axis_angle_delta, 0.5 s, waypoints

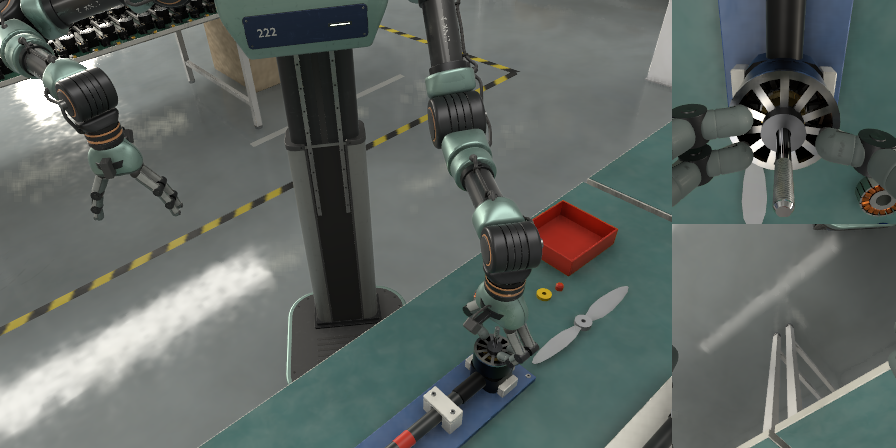R 322 -352 294, 0 0 -100, 0 100 0, 126, tips 0 -75 146, 12 74 147, -12 74 147. L 561 271 97, 0 0 -100, -83 -55 0, 33, tips 0 26 129, 12 -24 131, -12 -25 131. Base. Camera 1121 46 868, -77 -3 -64, 4 99 -10

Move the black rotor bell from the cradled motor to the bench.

right position: 0.0 0.0 0.0; rotation: -0.49 -0.87 0.03 0.1
left position: 0.0 0.0 -0.7; rotation: 0.15 -0.38 -0.91 1.1; gripper: 1.9; thumb: 0.0 -0.6 0.0; index: 0.0 0.9 0.0; middle: 0.0 0.9 0.0
base: 0.0 0.0 0.0
